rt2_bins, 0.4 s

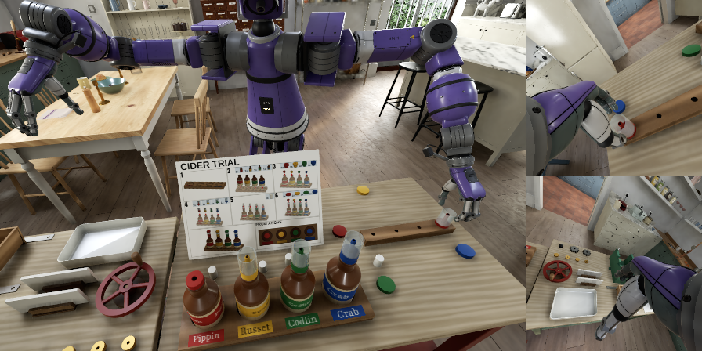R 516 -395 410, 0 0 -100, 100 -6 0, 96, tips 15 -12 123, 21 106 124, 4 106 125, -13 107 122. L 228 641 94, 0 0 -100, -86 -52 0, 50, tips 15 -14 124, 23 -79 125, 6 -80 125, -10 -40 66. Base. Camera 871 262 643, -74 -26 -62, -30 95 -4

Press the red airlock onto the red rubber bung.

0 128 128 128 128 128 128 0 128 128 128 128 128 128 128 128 128 128 128 128 128 128 112 128 128 128 150 128 120 127 128 132 128 128 132 127 128 128 128 128 128 128
